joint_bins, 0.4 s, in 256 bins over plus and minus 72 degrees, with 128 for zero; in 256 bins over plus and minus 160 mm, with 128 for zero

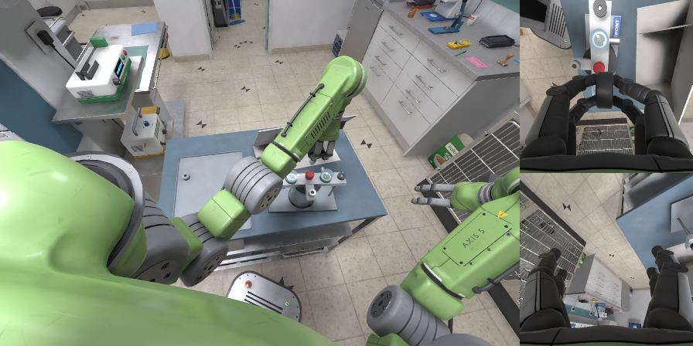R joints 20 -25 85 77 124 143 14, 494 -351 342, 41 -15 -90, 3 99 -15, 126, tips 18 -74 147, 18 74 147, -18 74 147, -18 -74 147. L joints -21 16 74 28 105 165 -28, 551 19 317, 0 0 -100, 90 44 0, 14, tips 18 13 145, 18 -18 146, -18 -17 146, -18 14 145. Torso joints 844. Base. Head 23 57. Camera 99 26 827, 50 21 -84, 39 -92 0

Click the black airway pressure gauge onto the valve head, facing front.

128 128 128 128 128 128 128 255 128 128 128 128 128 128 128 128 128 128 128 128 116 110 149 126 128 128 138 0 128 129 129 128 128 128 128 128 128 128 129 129 128 128 128 128 128 128
